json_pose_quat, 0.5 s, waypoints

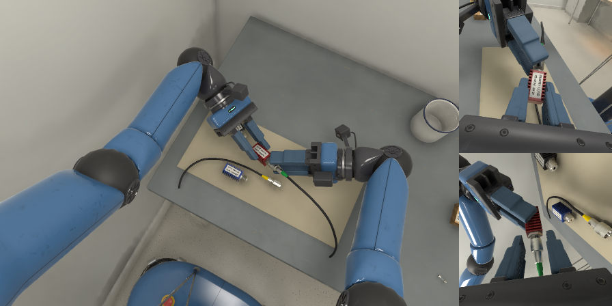R 518 17 110, -36 88 -31, -4 -35 -94, 34. L 527 68 101, -31 -85 -42, -94 34 0, 24. Base. Camera 268 3 871, 27 14 -95, 48 -88 0
{"right": {"position": [0.518, 0.017, 0.110], "rotation": [0.565, -0.805, -0.086, 0.160], "gripper": 0.034}, "left": {"position": [0.527, 0.068, 0.101], "rotation": [0.440, 0.483, -0.692, 0.308], "gripper": 0.024}, "base": [0.000, 0.000, 0.000]}

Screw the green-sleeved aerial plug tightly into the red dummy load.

{"right": {"position": [0.544, -0.015, 0.127], "rotation": [0.565, -0.805, -0.087, 0.160]}, "left": {"rotation": [0.441, 0.483, -0.691, 0.308], "gripper": 0.000}}
